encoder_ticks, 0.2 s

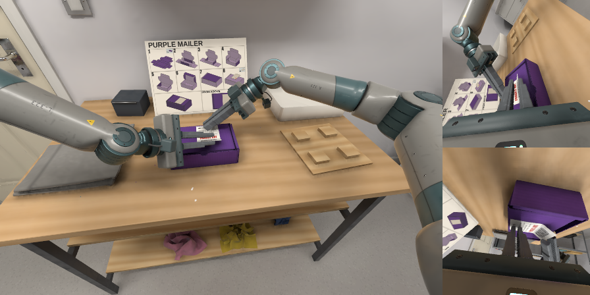R joints 87 40 -84 92 -59 55 -49, 666 -50 83, 3 77 -64, -100 1 -4, 6. L joints 121 26 -137 130 -14 -32 -109, 578 -46 94, 48 -76 -44, -67 1 -74, 12. Torso joints 530. Base. Camera 137 -13 462, 73 -11 -67, -16 -99 0
3034,2504,1093,3090,1381,2669,1488,6,3428,2338,491,3526,1890,1689,811,12,530,0,0,2048

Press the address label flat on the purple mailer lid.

3033,2502,1088,3089,1376,2670,1490,8,3466,2354,484,3554,1909,1705,817,12,530,0,0,2048
